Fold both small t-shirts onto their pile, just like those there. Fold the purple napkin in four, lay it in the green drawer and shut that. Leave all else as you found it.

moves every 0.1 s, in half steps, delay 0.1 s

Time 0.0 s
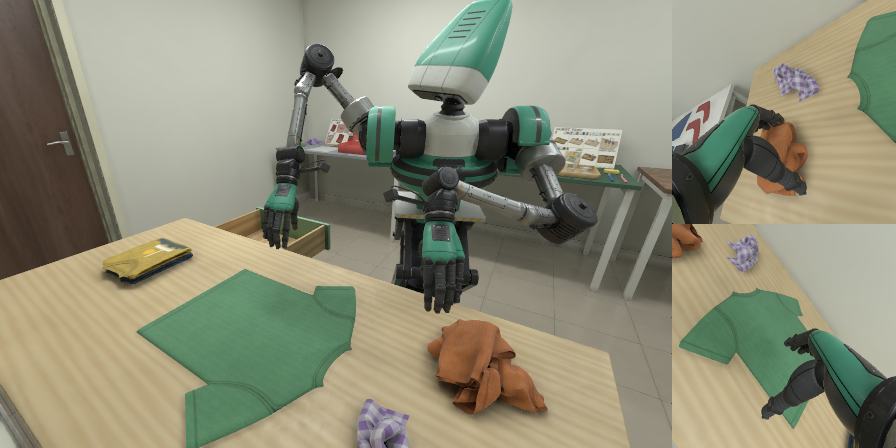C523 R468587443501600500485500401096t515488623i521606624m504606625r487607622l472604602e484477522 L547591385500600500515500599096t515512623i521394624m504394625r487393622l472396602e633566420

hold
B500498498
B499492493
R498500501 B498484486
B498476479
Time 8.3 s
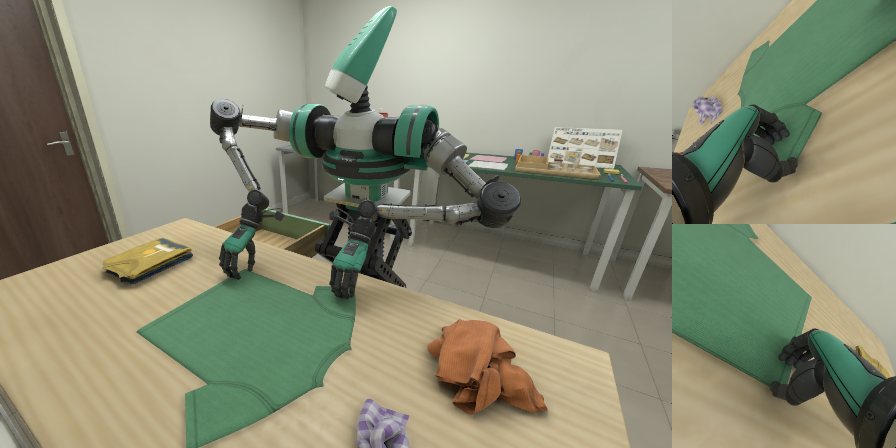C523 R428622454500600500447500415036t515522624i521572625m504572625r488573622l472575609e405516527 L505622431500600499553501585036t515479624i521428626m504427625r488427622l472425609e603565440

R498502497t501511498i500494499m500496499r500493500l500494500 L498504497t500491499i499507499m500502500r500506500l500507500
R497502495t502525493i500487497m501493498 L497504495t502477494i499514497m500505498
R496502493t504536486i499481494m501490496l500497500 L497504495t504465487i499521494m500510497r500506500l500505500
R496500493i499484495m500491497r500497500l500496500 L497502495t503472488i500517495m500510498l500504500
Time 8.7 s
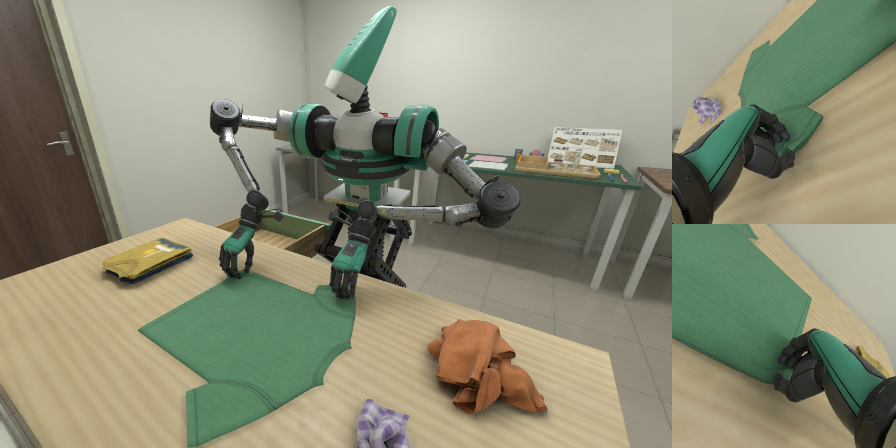C523 R428622454500600500447500415011t517539620i521563623m504567624r488567622l472569609e405516526 L504622430500600500553500585012t516463621i520438623m504432624r488433622l472431609e602565440

R497500495t502515494i500489497m500492499r500495500l500495500 L497500495t502483492i500512496m500508498r500505500l501505500
R497500495t502514494i500487496l500495500 L497500495t502485493i500515495m500506499r500505500l501505500
R497500495t502515493i500485495m500494499r500495500l500496500 L496500493t502485493i499516495r500505500l500505500
R496500493t502516492i499484494m500493498r500495500l500495500 L496500493t502483492i499517494m500505499r500504500l500504500
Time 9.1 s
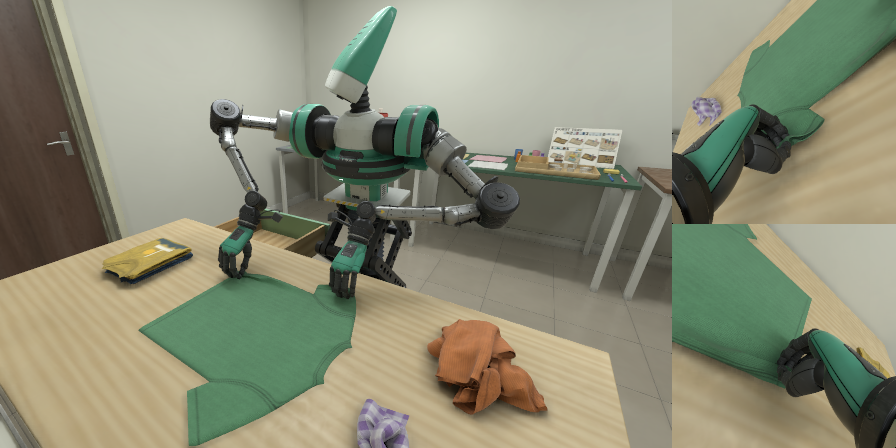C523 R427622452500600500447500415000t517548618i521561624m504560623r488562622l472564609e406516526 L503622429500600500553500585000t517453618i522441624m504441622r488439622l473437609e602565439

R496500493t502517491i499483494m500492498 L496502493t502482491i498518493m500505499r500504500l500504500
R497500495i499482494r500497500l500497500 L497502495t502481491i498519493m500506499r500504500l500503500
Rt502518491m501493498r500498500l500498500 Lt502481490l500503500
Rt502519490i500481493m501494498r500498500l500498500 Lt503480490i500521492m500506498r500502500
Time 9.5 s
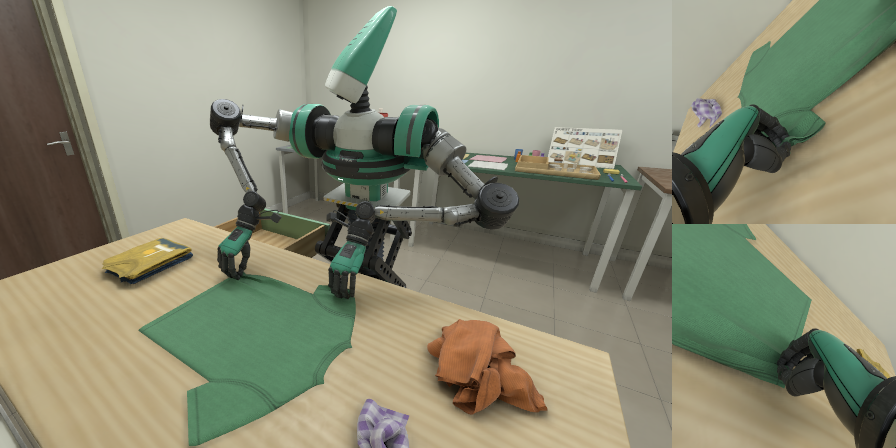C523 R426622451500600500447500415000t517548618i520560625m504556623r488557622l472559609e406516525 L503622428500600500553500585000t516453619i520441625m504444623r488444622l472442609e601566439

Ri500480493m500493498r500497500l500497500 L500504500i500522492m501506498r500502500l500503500
R499502498t502520489i499480492m500492497 Lt503478489i499522491m501507498r500502500
Ri498480492r500497500l501498500 L500504500t503477488i499522491r500502500l500502500
Rt503520489i499479491m501492497l501498500 Li500524490m500507497r500502500l500502500
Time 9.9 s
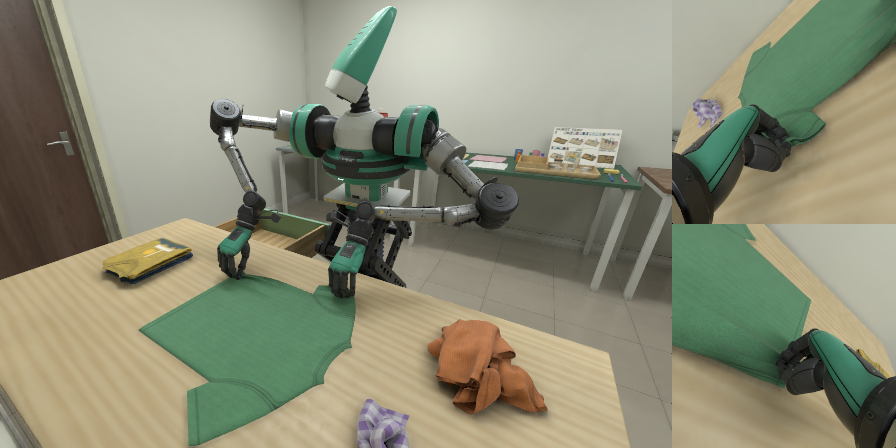C523 R426622451500600500447500415000t516550619i520559625m504555624r488554622l472556609e406516525 L502622428500600500553500585000t516453620i519441626m504445624r488447622l472445610e601566439

Lt504476487m500508497r500502500
Rt503520489r500499500l500498500
Rt502521489i497478491r500499500 Li498525489m501506497r500502500l500502500
Rm500493497 Lt502476487
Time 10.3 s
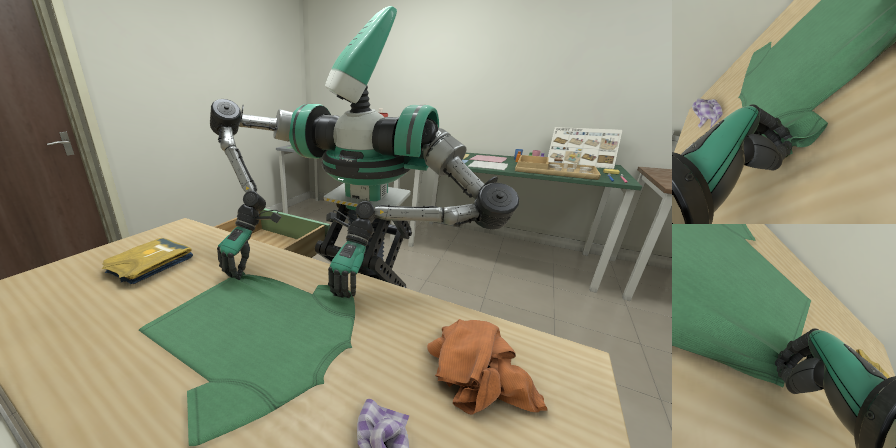C523 R426622451500600500447500415000t518550619i523559626m504553624r488552622l473554609e406516525 L503621427500600499553501585000t518452620i523442626m503448623r488449622l472447610e601566439

Rm500492496r500499500l500499500 Lm501506497
Rt502518489r500498500l500498500
Ri495483492m501492496 Li498526489
Rt503518489
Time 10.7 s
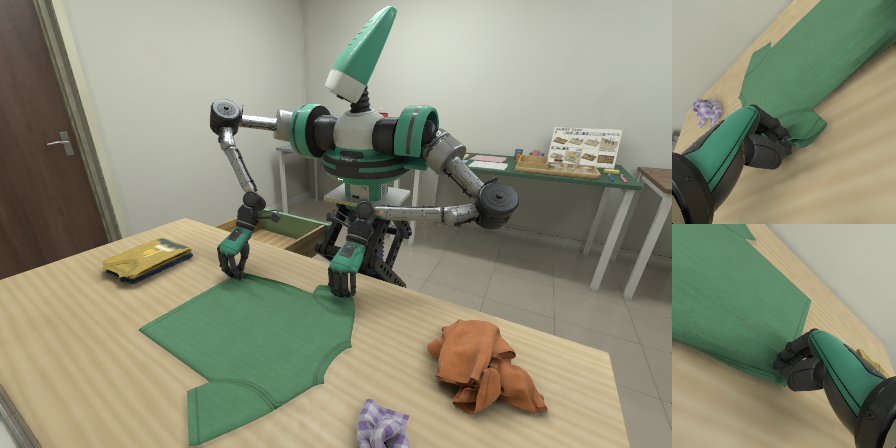C523 R426622451500600500447500415000t517554618i525554625m503553624r488550622l472552609e406516525 L502621427500600499553501585000t517452620i521441627m504447623r488450622l472449610e601566439

Ri495482492 Lm501507497r500501500
Lt502476486l501501500
Rr500499500 L499504503
R499498498t503519489i497480491 L498490501
R499492498m501491496 L496472497
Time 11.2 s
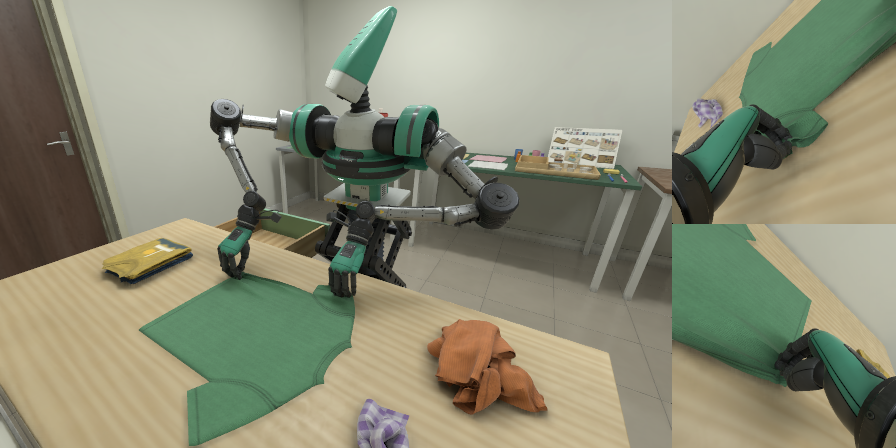C523 R426622451500600500447500415000t516554618i523555625m504553624r488550622l472551609e406516525 L503621427500600499553501585000t518452621i523441627m504448624r488451622l473449610e601566439

R497486499 L496458493
R496484497i499477489l500499500 L494456490
R497484495t504520488 L492458486
R496486493 L487458482
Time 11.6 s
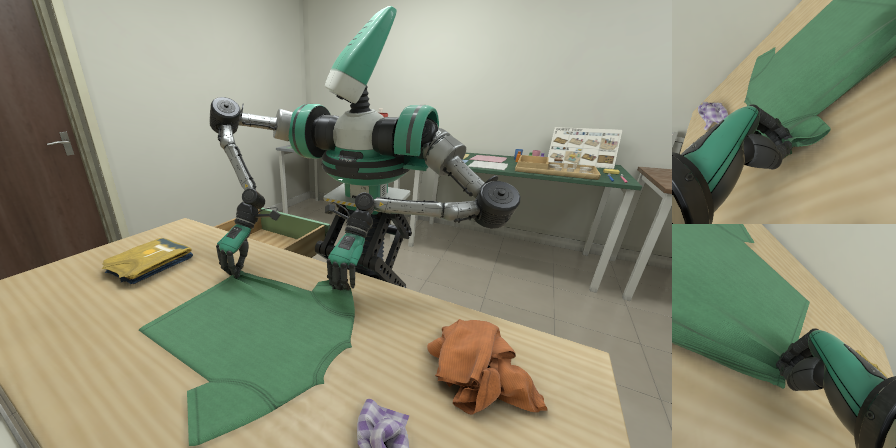C523 R426620451500600500447500415000t516554619i521557626m503552624r488549622l472551609e406515526 L502614426500600500553500585000t518452621i523441627m504448624r488451622l473450610e600564438

R495486491i496480491 L485460477e485490481
R495486491e505488497 L483462473
R495488491 L482466471
R494486490i498477490 L481468470
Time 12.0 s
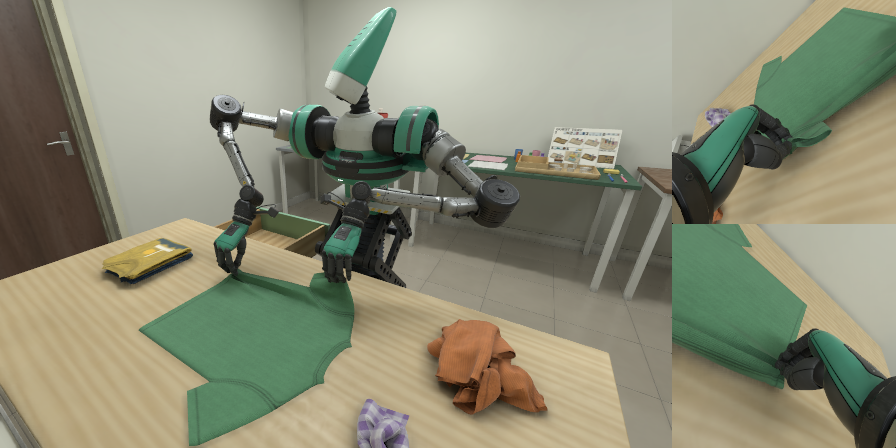C523 R425617449500600500447500415000t516554619i521557626m503552624r488549622l472550609e406512526 L499606421500600500553500585000t518452621i523441627m504448624r488451622l473450610e597562434

L488480479
R499496498
Rm502491496r500499500
hold
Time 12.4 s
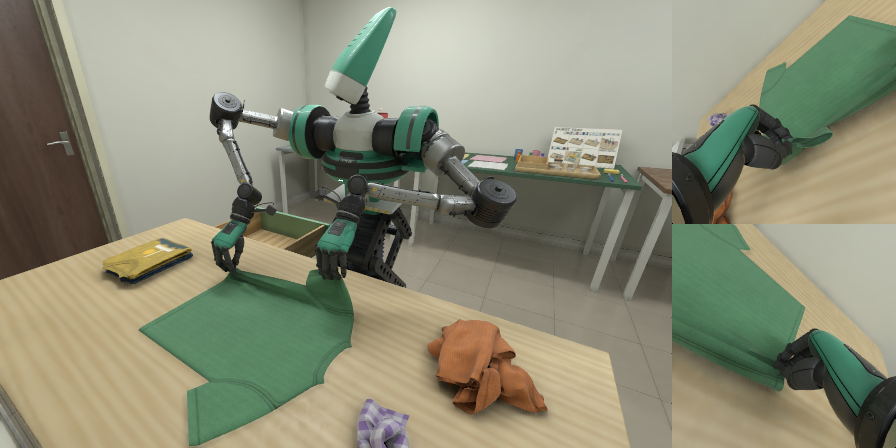C523 R424615448500600500447500415000t516555619i524554626m503552624r488549622l472550609e407511525 L496601417500600500553500585000t518452621i523441627m504448624r488451622l473450610e594561432

hold
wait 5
L500498500
R500498500e497502504 Le498506497
Re497506506 Le498512492
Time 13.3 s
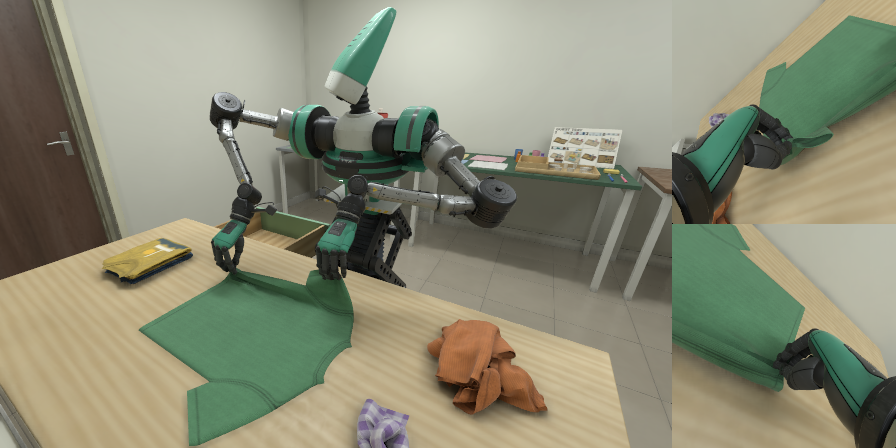C523 R424615448500600500447500415000t517554619i525554626m504553625r488548622l472550609e407511525 L496601417500600500553500585000t518452621i523441627m504448624r488451622l473450610e594561432

R498498501e496508509 L500498500e497518490
Re495510512 Le496522489
Re495512512 L500496500e494528485
Re493516513 Le493532483
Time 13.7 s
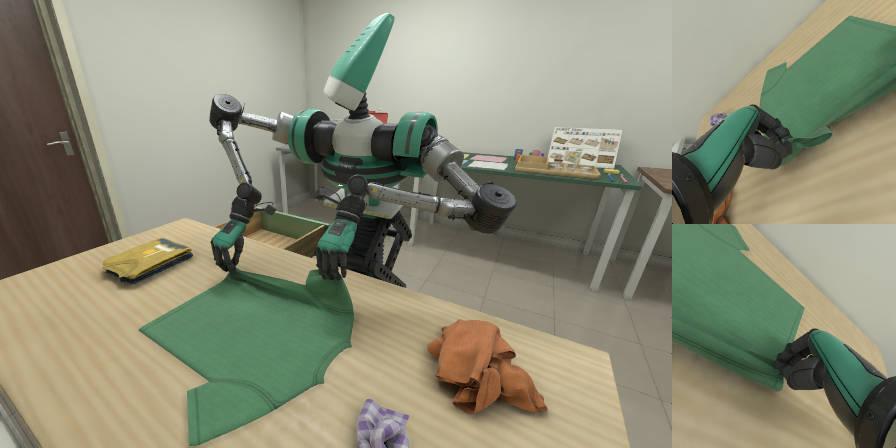C523 R424615448500600500447500415000t517554619i525554626m504553625r488548622l472550609e406513527 L496601417500600500553500585000t518452621i523441627m504448624r488451622l473450610e594565431

Re493518516 Le490534483
Re494520517 Le489534481
Re494522517 Le487538480
Re494524517 Le486538478
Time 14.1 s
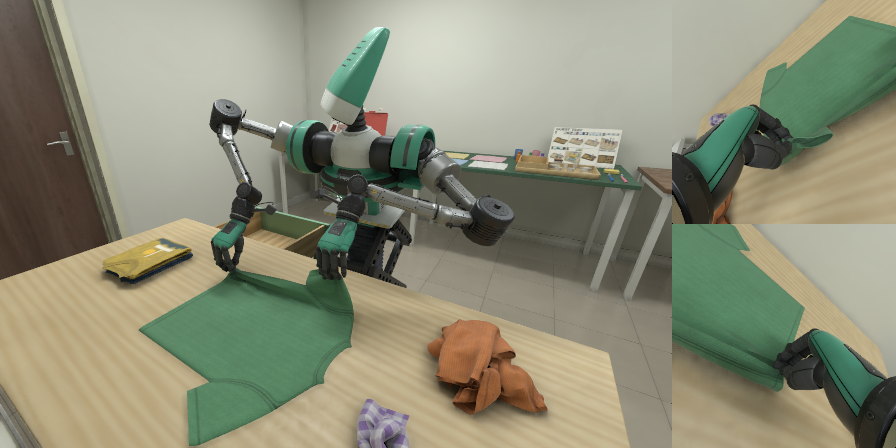C523 R424615448500600500447500415000t517554619i525554626m504553625r488548622l472550609e405517530 L496601417500600500553500585000t518452621i523441627m504448624r488451622l473450610e592572427

Re494524517 Le484538479
Re495526516 L500498500e484536479
Re496524514 Le485532481
R501500502e495522512 L500500500e486528483
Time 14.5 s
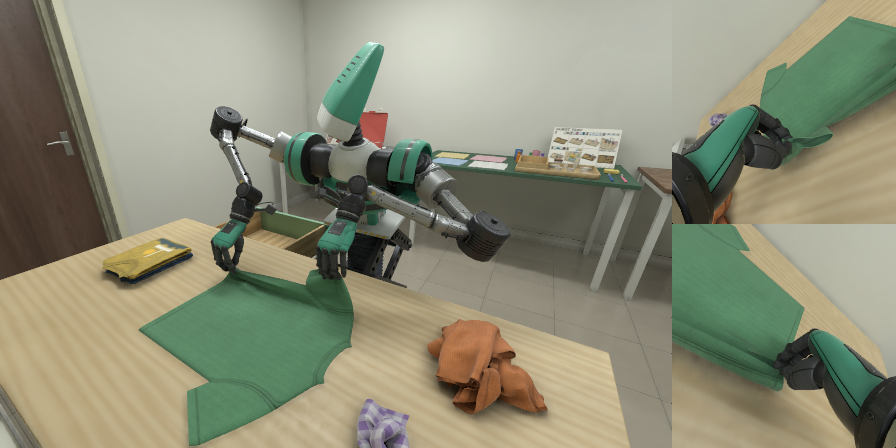C523 R424615447500600500447500415000t517554619i525554626m504553625r488548622l472550609e403523534 L496601417500600500553500585000t518452621i523441627m504448624r488451622l473450610e589580422

R498500501e496518509 L500500500e488522486
R500502500e498514505 L500502500e490516490
R500502500e498508501 L500502500e494510494
hold
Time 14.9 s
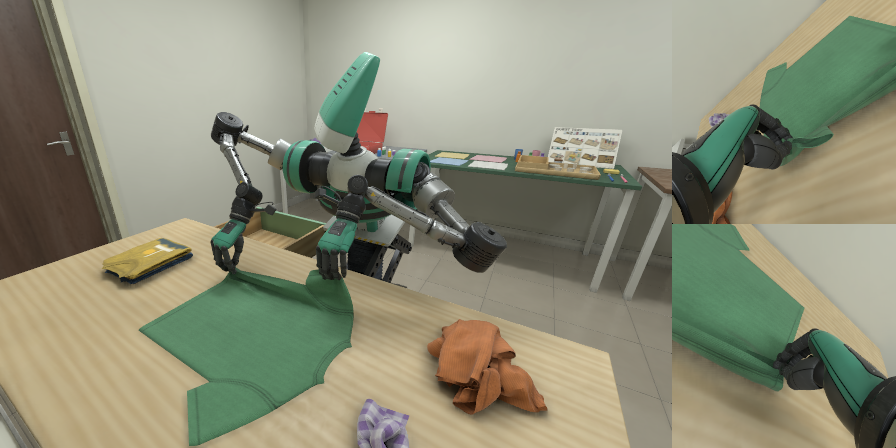C523 R424615448500600500447500415000t517554619i525554626m504553625r488548622l472550609e403527536 L496601417500600500553500585000t518452621i523441627m504448624r488451622l473450610e586585419

hold
hold
hold
hold
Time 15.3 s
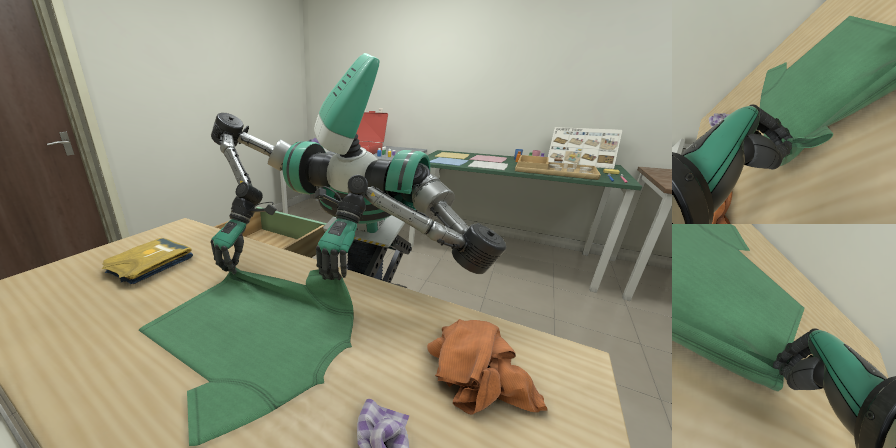C523 R424615448500600500447500415000t517554619i525554626m504553625r488548622l472550609e403527536 L496601417500600500553500585000t518452621i523441627m504448624r488451622l473450610e586586419

R498494497 L494490490
R495486491502500499500 L487480480502500499500
R493482488503500498500 L483476473503500498500
R494484485503500498500 L480476468503500498500
